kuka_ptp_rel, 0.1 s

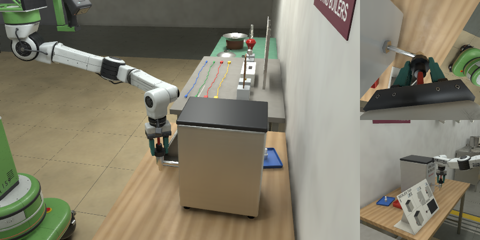R joints -16 72 82 49 -72 -85 -153, 940 -143 196, 0 -1 -100, -86 -50 0, 45. Torso joints 548. Base. Camera 1298 -1211 888, -22 87 -44, 97 23 -3

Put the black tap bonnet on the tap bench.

GRIP(34.9)
